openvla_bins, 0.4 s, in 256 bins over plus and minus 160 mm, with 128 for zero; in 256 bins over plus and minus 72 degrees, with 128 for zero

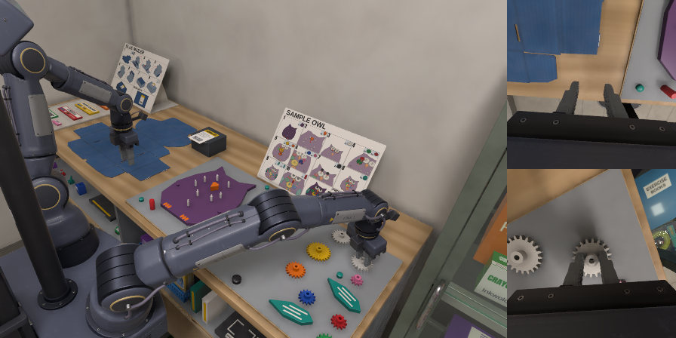R 331 269 1033, 12 77 62, 47 51 -72, 23. L -460 -36 1255, -7 84 55, 74 41 -53, 38. Base. Camera 799, 7 -83 -55

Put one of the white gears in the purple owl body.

128 126 127 128 128 128 0 128 128 128 128 128 128 89 128 128 128
